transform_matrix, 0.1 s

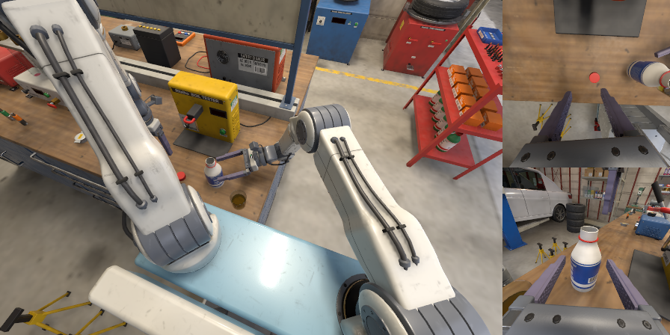R 563 280 91, -48 84 -26, 87 50 0, 80. L 518 480 164, 0 0 -100, 13 -99 0, 56. Camera 226 26 707, 52 20 -83, 36 -93 0
right matrix: -0.134 0.867 -0.480 0.563 0.226 0.498 0.837 0.280 0.965 0.004 -0.262 0.091; gripper: 0.080
left matrix: 0.991 0.133 0.002 0.518 0.133 -0.991 -0.002 0.480 0.001 0.002 -1.000 0.164; gripper: 0.056

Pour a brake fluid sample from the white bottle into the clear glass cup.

right matrix: -0.135 0.866 -0.482 0.586 0.226 0.501 0.836 0.240 0.965 0.004 -0.263 0.124
left matrix: 0.991 0.133 0.002 0.518 0.133 -0.991 -0.001 0.480 0.002 0.002 -1.000 0.164
